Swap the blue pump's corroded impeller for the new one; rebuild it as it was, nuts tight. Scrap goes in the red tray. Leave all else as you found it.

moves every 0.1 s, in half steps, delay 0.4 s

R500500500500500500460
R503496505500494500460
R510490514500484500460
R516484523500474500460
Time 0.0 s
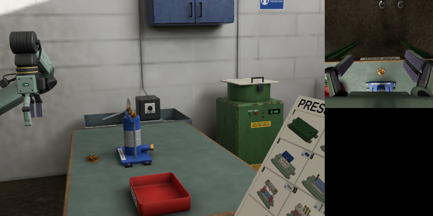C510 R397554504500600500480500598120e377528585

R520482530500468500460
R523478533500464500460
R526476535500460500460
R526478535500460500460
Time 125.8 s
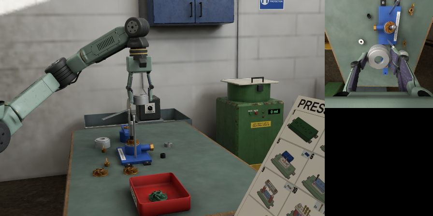C510 R479543539500600501403501476057e403520569

R495570487
R500576500
R501574502
R500566500
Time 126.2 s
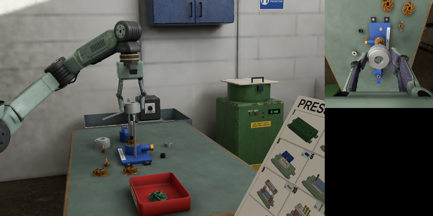C510 R474550524500600501403500476057e403521570

R499554498
R500528500
hold
hold
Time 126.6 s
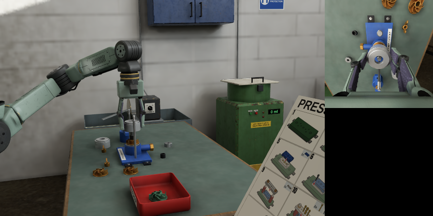C510 R473566524500600500403500476057e402528574

R500498500
hold
R500502500
R500506500
R500508500
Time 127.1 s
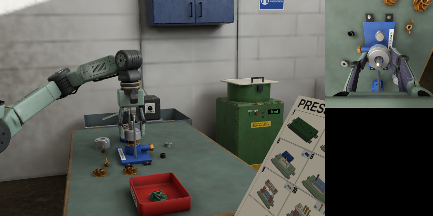C510 R474570524500600500403500476057e402530575

R500510500
R500510500
R500510500
R498508501
R498510501
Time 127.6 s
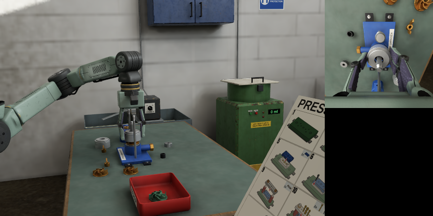C510 R474572524500600500403500476057e402531576

R500510500
R500510500
R500506500
R500504500
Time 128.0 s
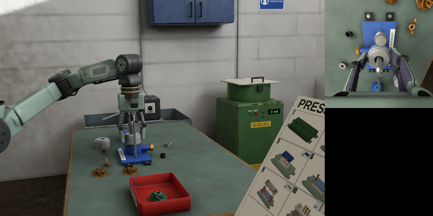C510 R473574524500600500403500476057e402532576

hold
R500500500
hold
hold
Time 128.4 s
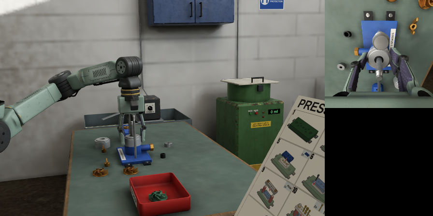C510 R473575524500600500403500476057e402533576

hold
hold
hold
R500500500500500500515
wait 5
R500494500
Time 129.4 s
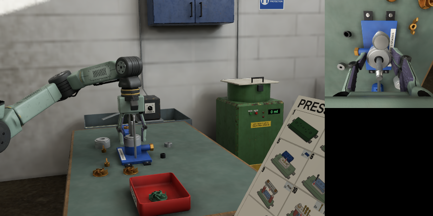C510 R473575524500600500403500476072e402533576

R498468501
R498436501
R500408500
R499396496500500500490
R492394486
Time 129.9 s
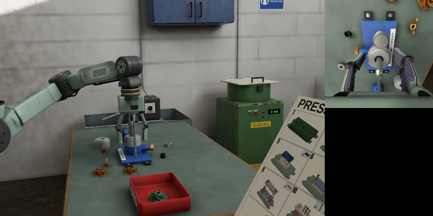C510 R473573524500600500403500476072e402532576

R481408466
R467448436
R454482411
R448498402
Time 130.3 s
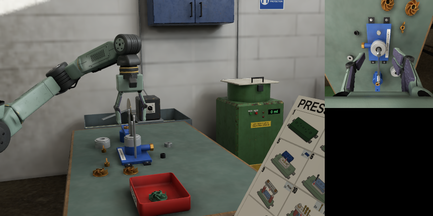C510 R473551523500600500403500476068e402522570

R447502400e528502480
R447514400498500501500e534508481
R454532409e532510481
R463562429e539534492
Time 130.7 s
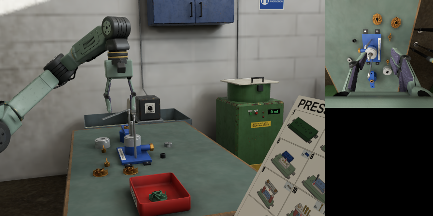C510 R464544506500600500403500476062e403515565

R475590451e538552504
R488606476
R496606491
R500590500
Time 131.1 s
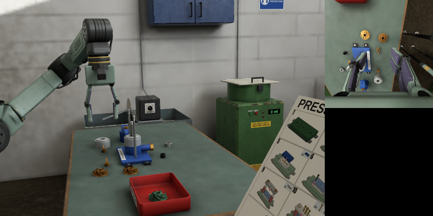C510 R454551487501600500403501476062e411519561

R501564502
R498534501
hold
hold
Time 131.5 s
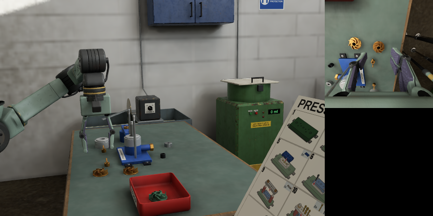C510 R452573484500600500403500476062e415529565

hold
hold
R502524499
R502548499
R500552500
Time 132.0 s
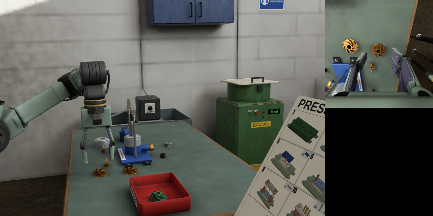C510 R452577484500600500403500476062e415531565

R500536500
R500520500
hold
hold
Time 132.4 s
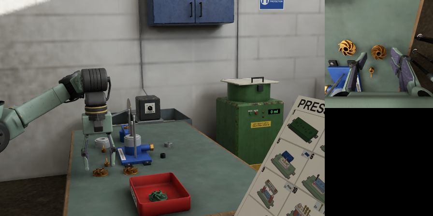C510 R452585484500600500403500476062e416534566

R501498502500500500460
R501500502500500500460
R500500500500500500460
R500500500500500500460
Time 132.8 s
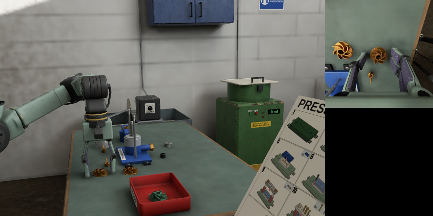C510 R452587484500600500403500476062e416535567

R500500500500500500460
R500500500500500500490
R500500500500500500490
R500500500500500500490
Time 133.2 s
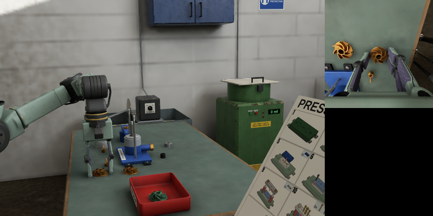C510 R452587484500600500403500476045e416535567

hold
hold
R500472500
R500444500
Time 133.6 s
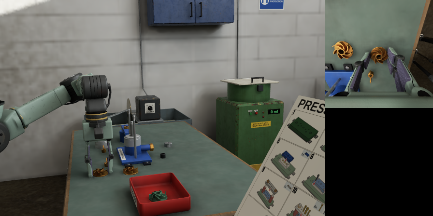C510 R452587484500600500403500476044e416535567

R499418498
R500402500
R500394500
R503394503
R511402518
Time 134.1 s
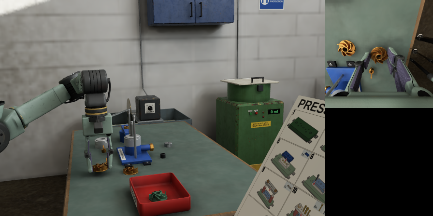C510 R452579484500600500403500476044e415530565

R520412538
R533434562
R542462580
R548482591
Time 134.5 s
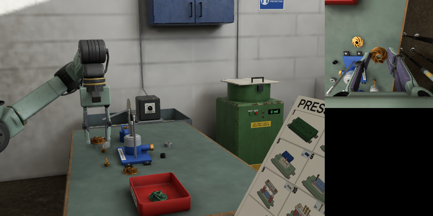C510 R453557485500600499403500476044e413521562

R551496594
R551502594
R549504593
R541520576502500499500
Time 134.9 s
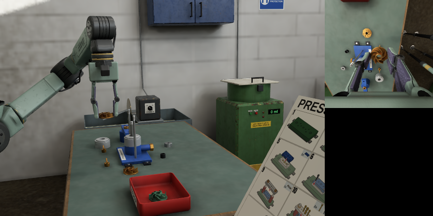C510 R460544499500600499403500476044e409522565

R530538558e488508516
R518550530e477498516
R504548509e483504515
R500532500e492508510
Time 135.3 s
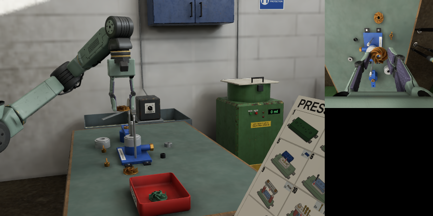C510 R470544518500600499403499476044e408526569

hold
hold
hold
R500502500
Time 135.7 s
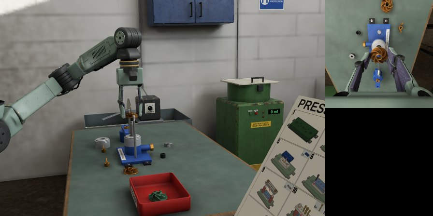C510 R473554524500600500403500476044e404527572

R500506500
R500508500
R500508500
R500508500
R500510500
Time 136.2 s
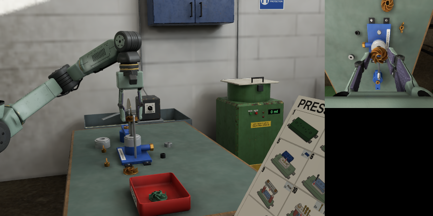C510 R473555524500600500403500476044e404527572

R500510500
R500510500
R500506500
hold
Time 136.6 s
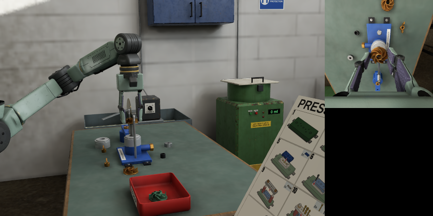C510 R473557524500600500403500476044e404528573

hold
R500516500
R500532500
R500536500
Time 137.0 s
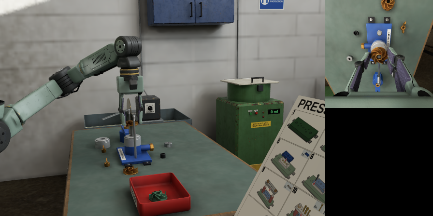C510 R474559524500600500403500476044e404529573

R500534500
R500526500
R500518500500500500516
R500508500
